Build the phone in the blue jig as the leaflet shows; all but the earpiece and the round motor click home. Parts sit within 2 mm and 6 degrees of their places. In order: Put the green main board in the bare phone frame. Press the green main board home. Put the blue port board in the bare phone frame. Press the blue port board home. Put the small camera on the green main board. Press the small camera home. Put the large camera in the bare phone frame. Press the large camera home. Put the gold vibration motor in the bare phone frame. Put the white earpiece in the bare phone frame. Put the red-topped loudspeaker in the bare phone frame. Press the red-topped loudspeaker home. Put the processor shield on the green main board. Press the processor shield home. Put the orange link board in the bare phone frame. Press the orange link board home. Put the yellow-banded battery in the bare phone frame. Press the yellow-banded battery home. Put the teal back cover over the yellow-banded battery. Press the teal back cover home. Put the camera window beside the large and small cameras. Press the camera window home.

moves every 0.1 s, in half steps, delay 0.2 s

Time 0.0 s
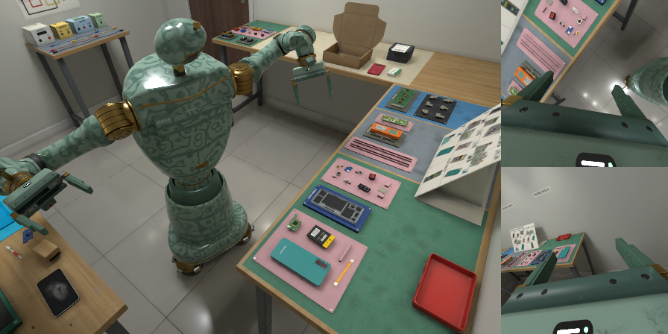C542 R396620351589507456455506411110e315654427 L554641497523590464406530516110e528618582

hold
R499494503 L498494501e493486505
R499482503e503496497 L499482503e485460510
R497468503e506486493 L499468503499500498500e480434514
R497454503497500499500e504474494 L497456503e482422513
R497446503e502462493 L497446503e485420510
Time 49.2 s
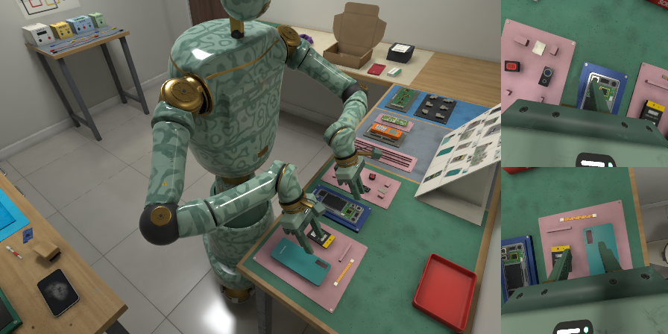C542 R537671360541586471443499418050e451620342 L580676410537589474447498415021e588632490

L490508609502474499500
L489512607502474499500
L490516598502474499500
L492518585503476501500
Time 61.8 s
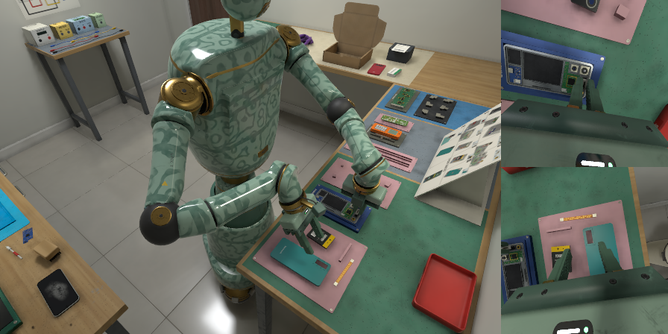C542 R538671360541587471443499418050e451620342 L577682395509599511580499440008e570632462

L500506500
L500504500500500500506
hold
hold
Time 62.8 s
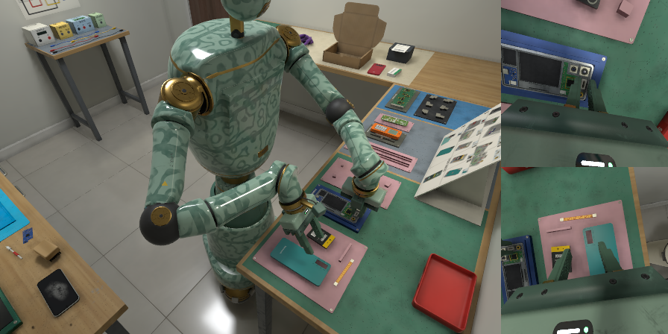C542 R538671360541587471443499418050e451620342 L577684395509599511580499440014e569632462

L500486500
hold
hold
hold
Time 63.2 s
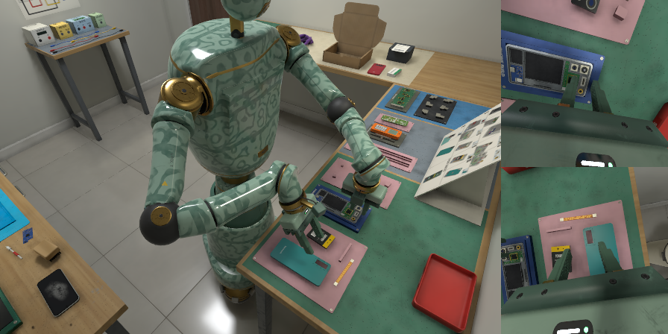C542 R538671360541587471443499418050e451620342 L577680395509599510580499440026e570631462

L503490507502508499509
L508482516503516497500
L515484522505524496500
L517488528507530495500
L521492533506532493500
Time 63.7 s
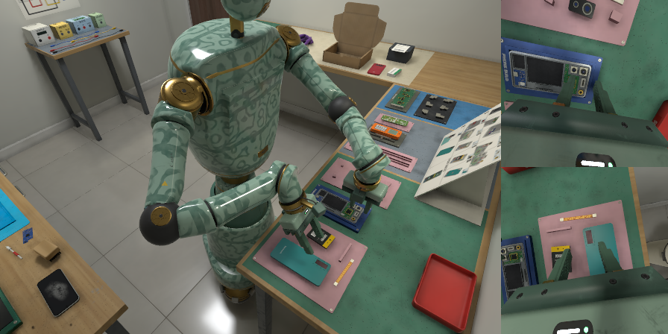C542 R538671360541587471443499418050e451620342 L578678397510599511577499436035e572631463

L523494538505534492500
L526494541505534492500
L528496545506534493500e532502544
L530498546506534493500e536496549
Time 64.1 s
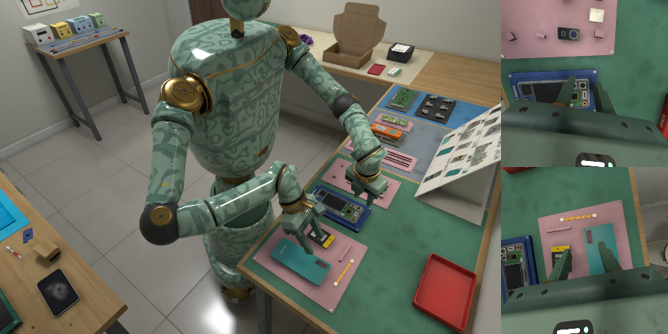C542 R538671360541587471443499418050e451620342 L582676404518598511559498419035e576632469

L531500548505534492500e531502554
L529502549505534490500
L529502549503534490500
L531502548503534490500
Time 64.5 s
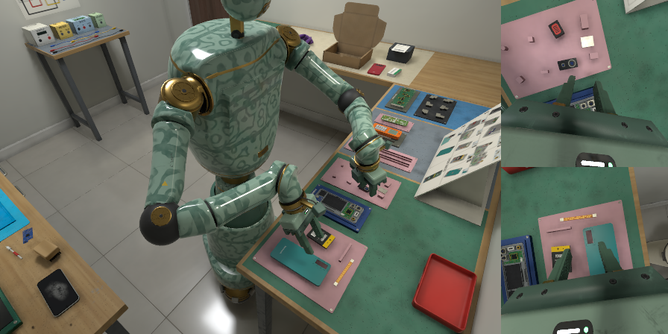C542 R538671360541587471443499418050e451620342 L589676414527596509536499407035e583633480

L529504547503534490500
L526506546501534491500
L525508542501534491500
L522508536501534491500e501514564
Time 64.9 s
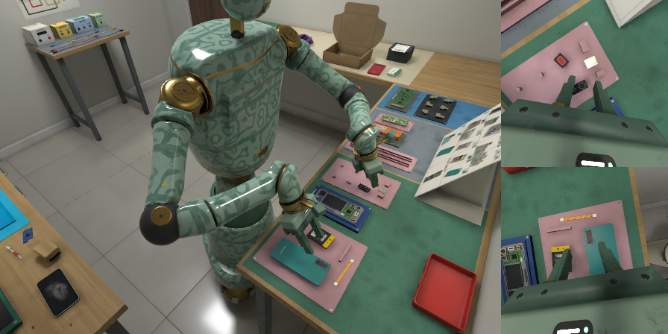C542 R538671360541587471443499418050e451620342 L595676424536593502510498401035e587636494

L521508533499534492500e496516562
L517508528499534492500e495510560
L513506523498534490500e500502556
L508506516496534491500
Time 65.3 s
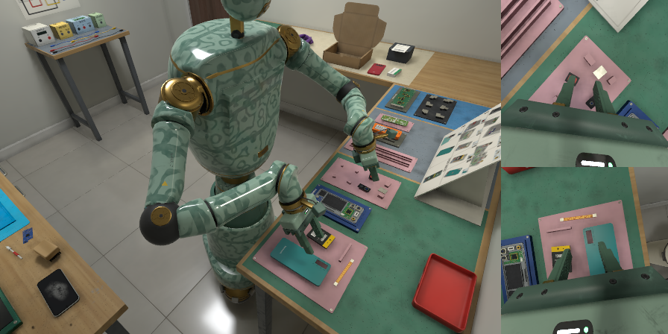C542 R538671360541587471443499418050e451620342 L600678432542591491484498401035e587639508

L506506511497532493500
L503502507498520494500
L500500504499508498500
hold
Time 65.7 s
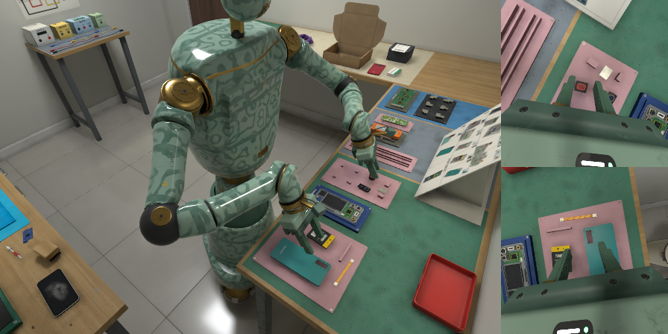C542 R538671360541587471443499418050e451620342 L603679436544587479460498408035e587638519

hold
L500506500
L500514500500498500500
L500516500
